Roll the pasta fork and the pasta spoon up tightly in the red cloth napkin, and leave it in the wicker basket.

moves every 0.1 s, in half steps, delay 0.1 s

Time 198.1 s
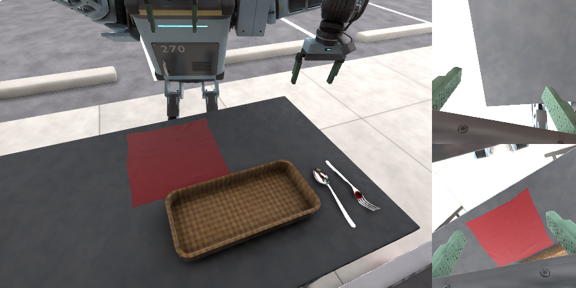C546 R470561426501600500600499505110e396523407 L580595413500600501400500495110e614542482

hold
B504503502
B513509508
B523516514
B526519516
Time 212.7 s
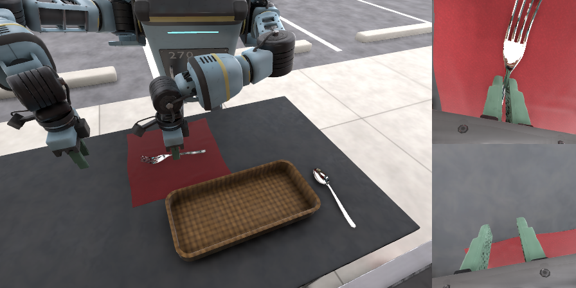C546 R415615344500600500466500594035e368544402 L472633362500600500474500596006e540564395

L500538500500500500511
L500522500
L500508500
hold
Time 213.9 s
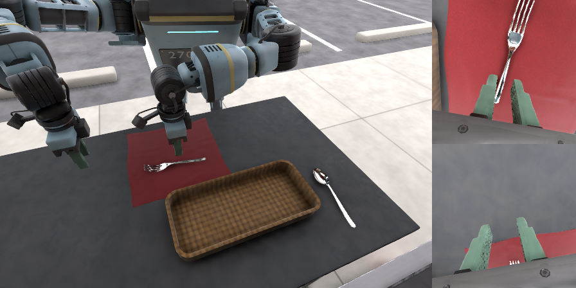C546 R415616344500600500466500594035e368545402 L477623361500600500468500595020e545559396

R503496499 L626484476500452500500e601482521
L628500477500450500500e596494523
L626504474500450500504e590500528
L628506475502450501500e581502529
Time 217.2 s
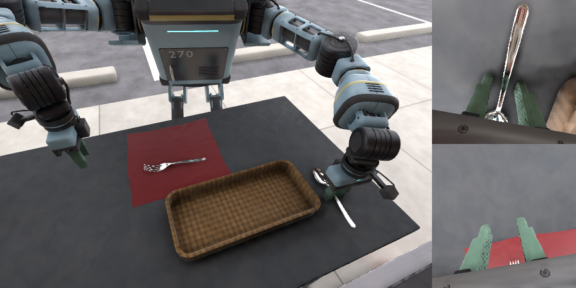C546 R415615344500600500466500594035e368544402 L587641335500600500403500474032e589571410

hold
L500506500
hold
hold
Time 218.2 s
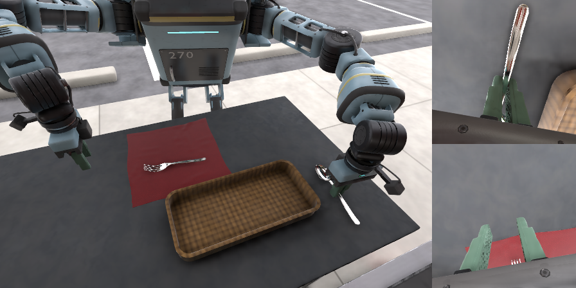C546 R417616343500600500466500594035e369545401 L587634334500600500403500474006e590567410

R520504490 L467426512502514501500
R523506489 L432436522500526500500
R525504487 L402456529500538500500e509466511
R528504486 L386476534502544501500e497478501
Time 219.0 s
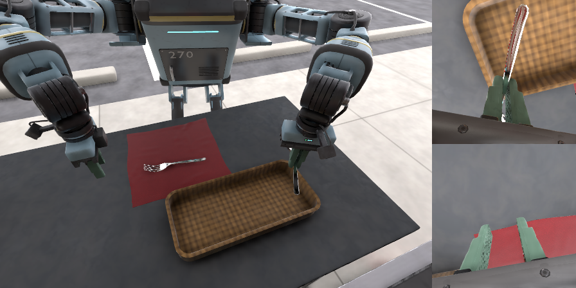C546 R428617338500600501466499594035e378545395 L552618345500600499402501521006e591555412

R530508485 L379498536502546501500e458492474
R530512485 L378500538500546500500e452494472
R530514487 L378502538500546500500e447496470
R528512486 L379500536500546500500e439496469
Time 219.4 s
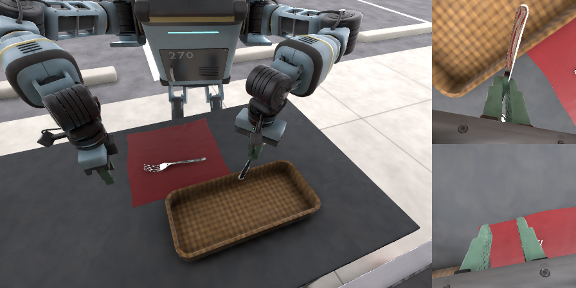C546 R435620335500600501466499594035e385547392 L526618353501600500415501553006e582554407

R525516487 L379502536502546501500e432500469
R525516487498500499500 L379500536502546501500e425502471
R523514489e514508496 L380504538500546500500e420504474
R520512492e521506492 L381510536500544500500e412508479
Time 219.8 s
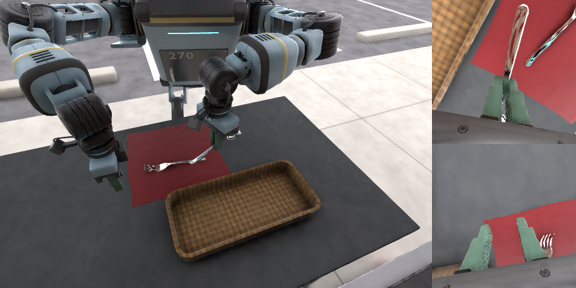C546 R440623332500600500466500594035e391549389 L500618361501600500438500579006e567554400

R515512492 L383524535499544502500e411516481
R513516494 L392540534500542500500e414526486
R511508491 L412538526499534502500e425522492
R509512497 L436538521500524500500
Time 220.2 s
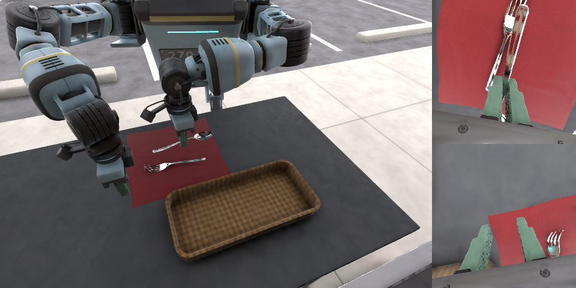C546 R443625330500600500466500594035e395551387 L475624368500600500466500594006e548557396

L467520510499512502500
R502504501 L490510505500504500500
hold
hold
L503518491
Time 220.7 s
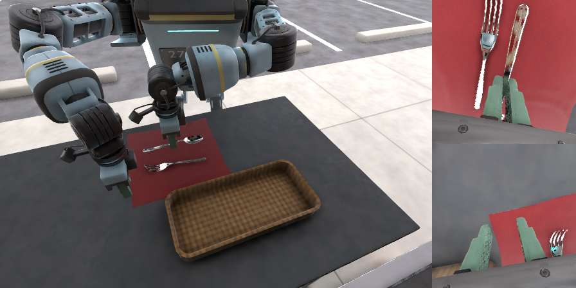C546 R444626330500600500466500594035e396551387 L469628370500600500474500596006e541560396

L504540480500498500500
L504548482
L502544488
L501538496
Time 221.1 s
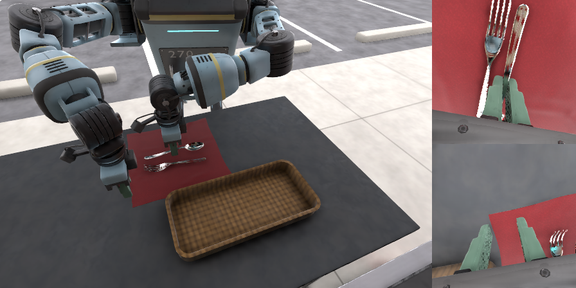C546 R444626330500600500466500594035e396551387 L470635367500600500473500596006e540564395

L501530498500500500510
L500518500500500500507
L500502500
L500474500
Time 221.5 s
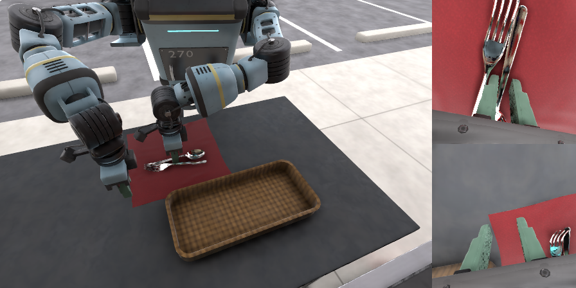C546 R444626330500600500466500594035e396551387 L470641367500600500473500596015e539569396

L500448500e509468499
L502432501e509458499
L509432499500500500505e510456501
L535446484500498500500e531470502
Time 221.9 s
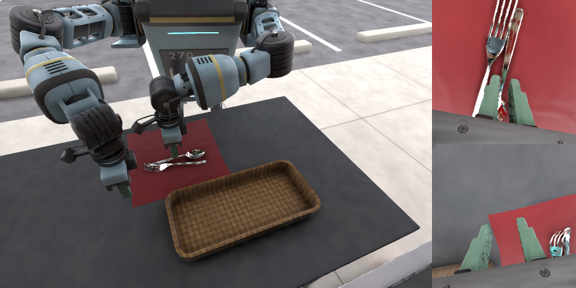C546 R444627330500600500466500594035e396552387 L470632367500600500473500596013e540563395

L568470472500496500507e556482504
L595496466502494501500e576496506
L604504459500494500506
L606520461500496500500
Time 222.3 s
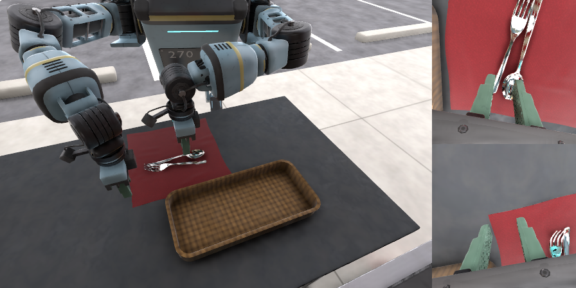C546 R444626330501600500466501594035e396551387 L483624362500600500470500596025e551558396

L599514461500496500504
L582510468500496500500
L561508476500496500500
L532504487
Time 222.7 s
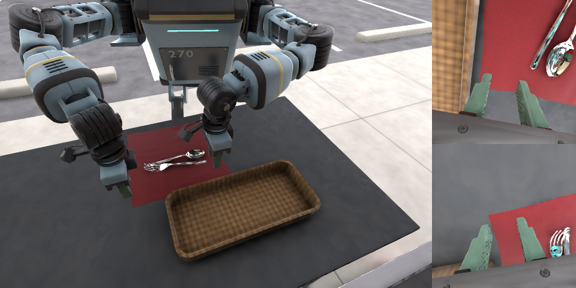C546 R444626330500600500466500594035e396551387 L504627354500600500467500595035e565561399

hold
L500500500
hold
R502504501 L500504500
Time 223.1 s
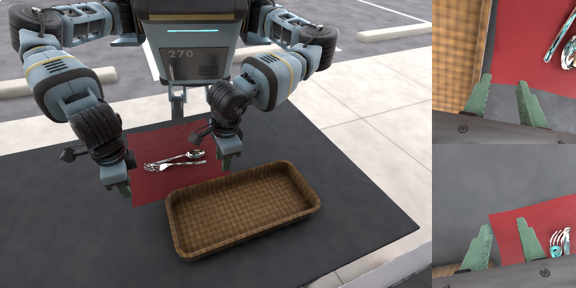C546 R444626330500600500466500594035e396551387 L508628353500600500467500594035e568561400

R515520507 L498522506
R525540513498500499500 L495542509499500497500
R529550516 L495552509
R523548512 L496550507498500499500
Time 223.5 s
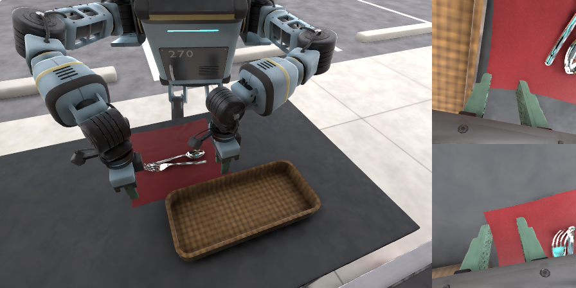C546 R449633332501600499466501594035e398554386 L507635354501600499467501594035e567565399

R515544507 L498542506
R508534503 L499532502
R502520501498500499500 L500518500
hold
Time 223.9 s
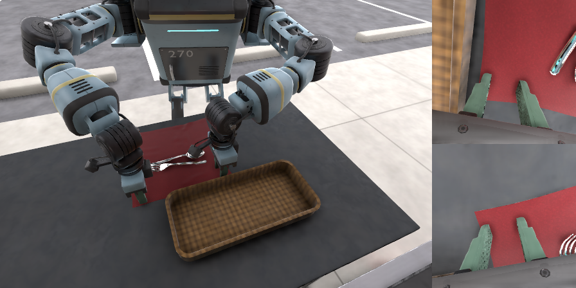C546 R451639333501600499466501594035e400557385 L507641355500600499466501594035e567569399

hold
R500508500502500501490 L500508500500500500494
R500506500502500501490 L500506500502498501487
R500504500502498501490
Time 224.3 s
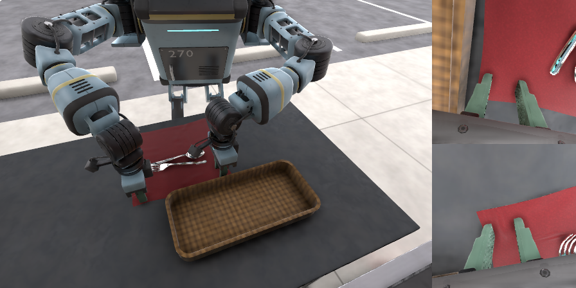C546 R451639333501600499466501594025e400558385 L506641355500600500466500594022e567569399

R500504500504498501490 L501506498502498501490
L501506498504500501490
R500504500504498501492 L501506498504500501495
R498504499502498501493 L500506500500498500500
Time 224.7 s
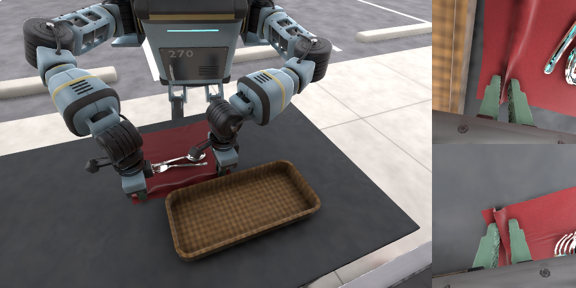C546 R451639333500600501465499594008e401558385 L507641355499600501465499594006e567569399

R498504499500498500495 L499506502498498499495
R498504499498500499500
R498504499496500499500 L502504501499498497500
R498502499498498499500 L502502501
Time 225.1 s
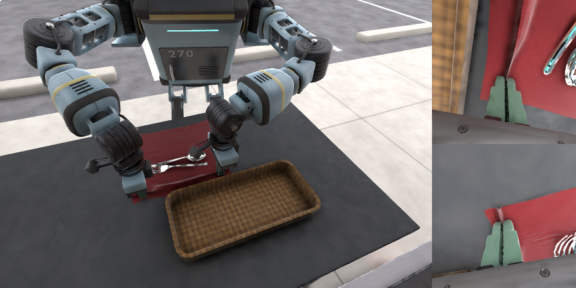C546 R451639333500600500465500594002e401558385 L507641355500600500464500593002e567569399

R498498499502498501500 L500500500502500501500e498492499
L500500500502500501500
hold
hold
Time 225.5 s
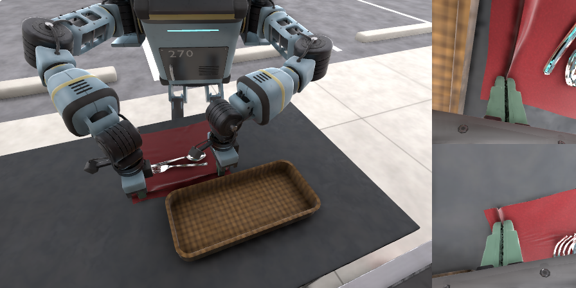C546 R451639333500600500464500593002e401558385 L507641355500600500464500593002e567568399

hold
R497476509491500497500 L497476509491500497500
R494454519481500494500 L494454519481500494500
R487446534475500492500 L489446534475500492500
R482458547473500491500 L485458546473500491500
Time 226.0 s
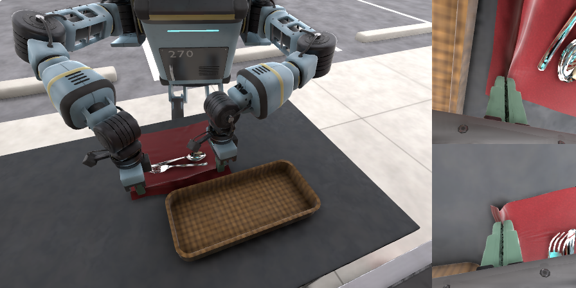C546 R450634335502600493464507593002e395553387 L506636356502600493464507593002e569564400

R480476554470500488500 L481474553470500488500
R481492559468500487500e415496541 L479492556468500487500
R480512561470498488500e416536538 L479512556468500487500
R484528556470498488500e424562534 L481526553470500490500
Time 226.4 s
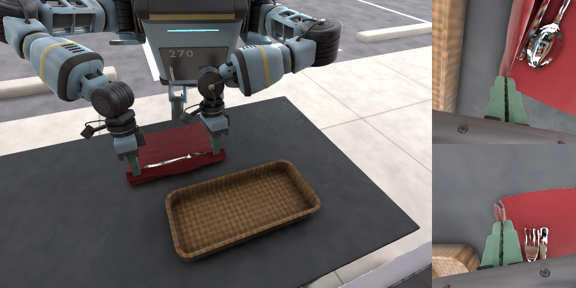C546 R446628345510595471465530589002e378546395 L502630367510595472465530589002e569558400

R487538544474500489500 L484538543473498491500
R491538533482500492518e458576524 L487540532481498494518
R496524518489500496500 L494526517491500497500
hold
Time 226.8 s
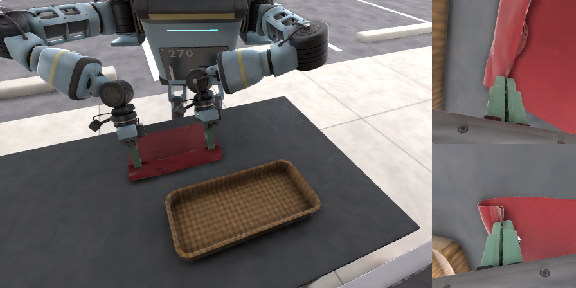C546 R443636356517587454468549581014e364562402 L498638377516587453468549581010e560561398

hold
R499498502502498501509 L499498502502500501509
R494480511508500503500 L496478511508500503500
R490460524515500505506 L492460525515500505506e511472504
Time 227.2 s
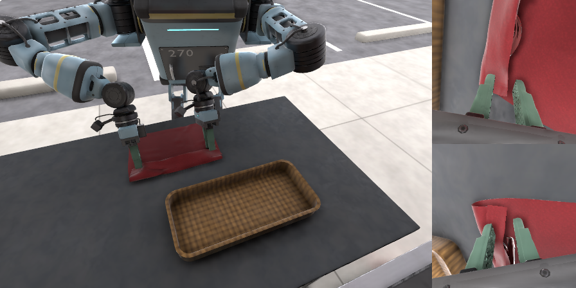C546 R443636356517587453468550580029e364562402 L498638378516587453468550581028e560561398

R484452543523500508500 L486454544521500507500e507468504
R479460563528502509500 L479462565528502509500
R473474575532502513500 L472476579532502511500
R469492589535502514500e489482513 L471492589536502512500e498508499
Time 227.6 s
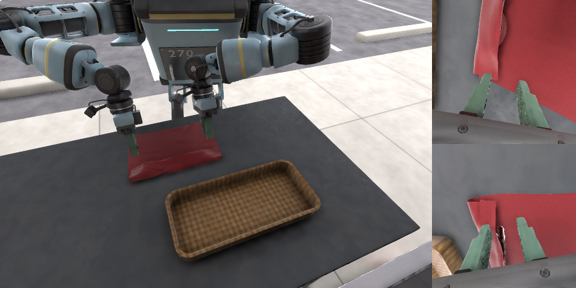C546 R439627365512593466467536587035e361556405 L495629386512593466466535587034e563556399

R470496591536502512500e489484513 L469496593534502511500e497520497
R471496587534502511500 L471496587532502511500e495522496
R474498572527502509500 L477500570527502509500
R481498551519502506500 L482498549521502507500
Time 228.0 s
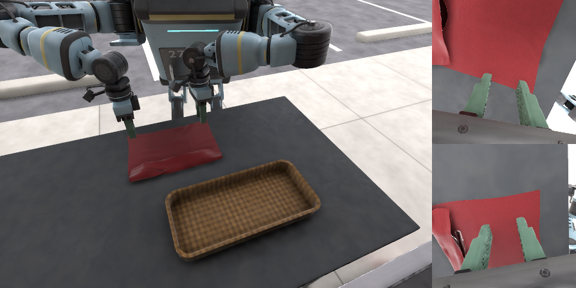C546 R432626386503600493466507594035e358553408 L488628407502600493466507594034e562560398

R491500527511502506500 L489500528
L497500509
R500500500502500501500
hold
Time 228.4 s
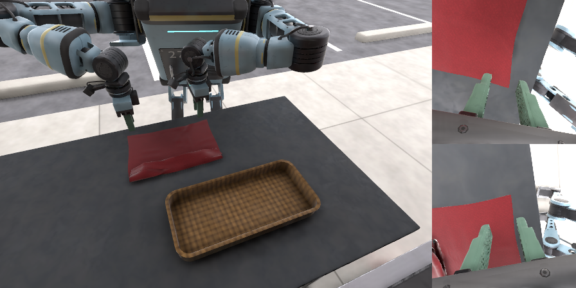C546 R431626391500600500466500594035e358553408 L487627413500600500466500594034e561561398

R500500500
R500504500 L501504498
R504524495502500501500 L503522492502500501500
R506544489 L506542487504500501500
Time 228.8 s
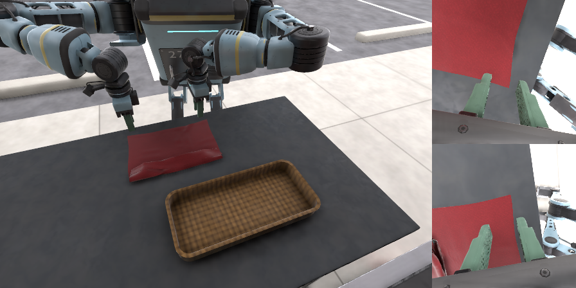C546 R431626391500600500466500594035e359554408 L487628412500600500466500594034e562562398

R506552487502500501500e517516480 L507552485
R503548491502500501500 L506548489502500501500
R502540494 L504540495
R501532498 L501532498
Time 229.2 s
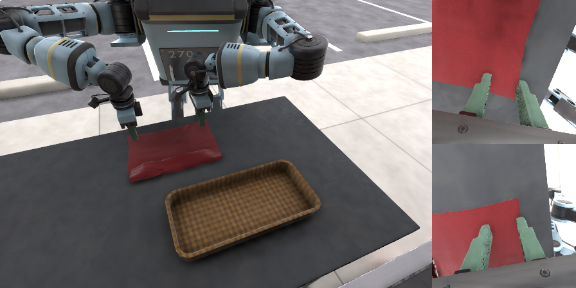C546 R432636388499600502466498594035e361557405 L488637410500600502466498594034e563567398

R501518498 L501518498
hold
L500508500502500501500
hold
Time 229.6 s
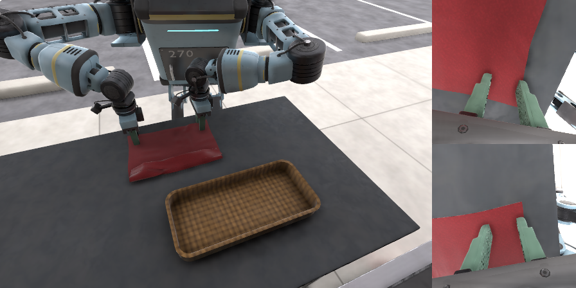C546 R432639388499600501466499594035e362559404 L488641410499600501466499594034e563570398

R500504500502500501494 L500508500502500501490
L500506500500500500490
R500506500500498500488 L500506500500500500490
R499506502498498499500 L502506501498498499496
R499504504498498499494 L502506501498498499497
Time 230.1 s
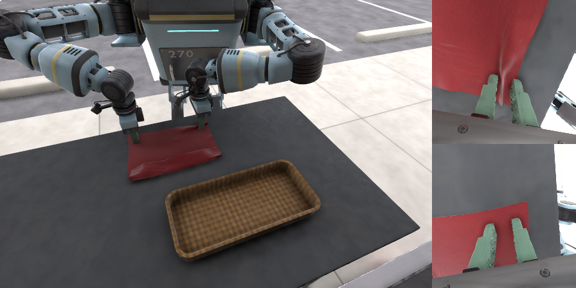C546 R432640388499600501466499594022e362559404 L488641410499600501466499594018e563570398

R499504502498498499500 L500506500497498497500
R498504499498498499492 L500506500497498497492
L501506498500498500500
R500504500502500501495
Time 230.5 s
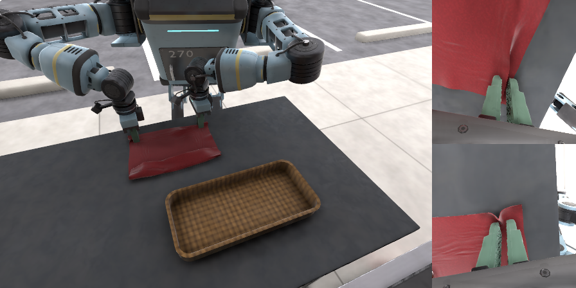C546 R432640388500600499465501594007e361559404 L488641410501600499465501594007e562569398

R500504500504500501500 L502506501504500501500
R500504500504498501500
R500502500 L500504500502498501500
R498500499500498500500 L500500500500498500500
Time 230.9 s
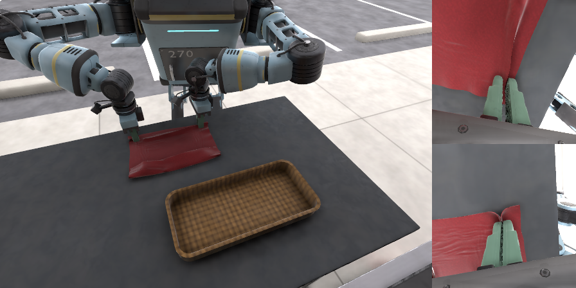C546 R432640388500600500464499593001e362559404 L488641410499600501465499594006e563570398

L502500501498498499495
R500498500
hold
R500500500
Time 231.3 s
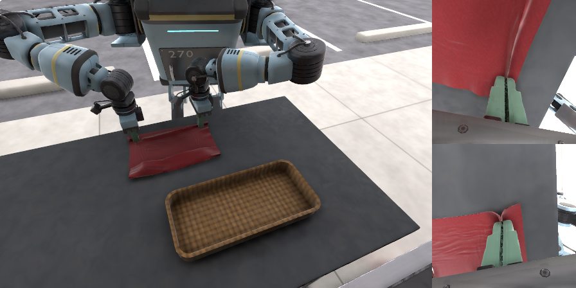C546 R432639388500600501463499593001e361559404 L488641410500600500463500593002e563570398

hold
hold
hold
R502470494 L502472494
R504440487498500499500 L504440487e506458502
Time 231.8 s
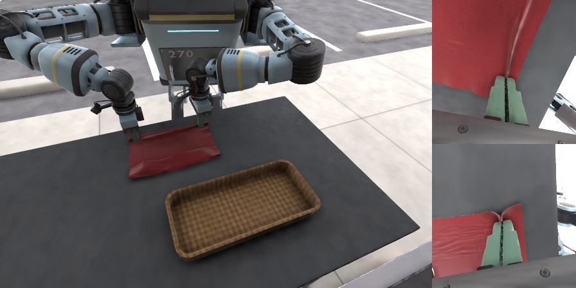C546 R432639388500600501463499593001e361559404 L488640410500600500463500593002e563570398

R509418473 L511418474e515442505
R513412462 L514412463
R519416447e522454490 L519416447501500498500
R524426434498500499500 L524426434499500497500
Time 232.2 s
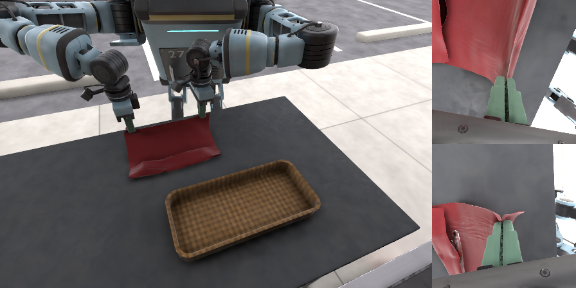C546 R434621382500600500463500593001e362552405 L490623403500600500463500593002e566560399

R528442421 L528442421
R531460411 L531460411498500499500
R533480406498500499500 L533480406
R534498404 L534496404
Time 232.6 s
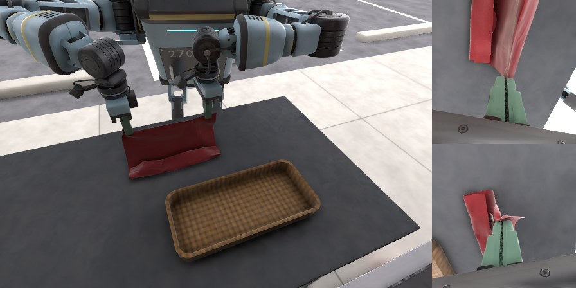C546 R440610364501600499463501593001e370546400 L497612386500600499464501593002e571554402

R534516404496500501500e563508464 L533516406496500499500e504512501
R533534408e565516462 L532534409e497516495
R529554417 L529554419496500499500e495526496
R524570426496500499500 L526568427e490538492
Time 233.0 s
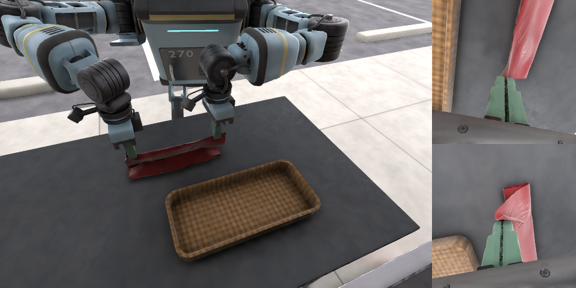C546 R448614345501600498463502593001e384548392 L504616366501600498464502593002e572556401

R520582439 L520582439496500499500e489542494
R515590454496500499500 L515590454496500499500e487548494
R511576468 L508574469e489538496
R503568484496500501515 L506566483498500499514e491534497
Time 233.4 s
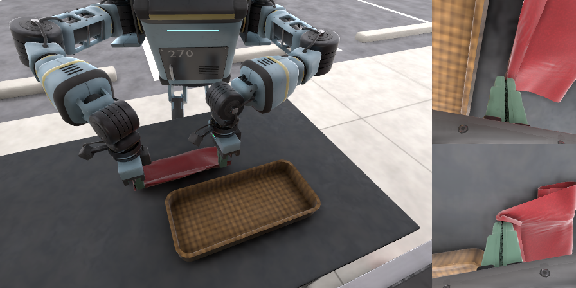C546 R452631333502600496463504593001e395557386 L508633354502600496464504593002e569564400

R501534492 L503534492
R499514497 L501512498
hold
R501496503500500500503 L499496502500500500503
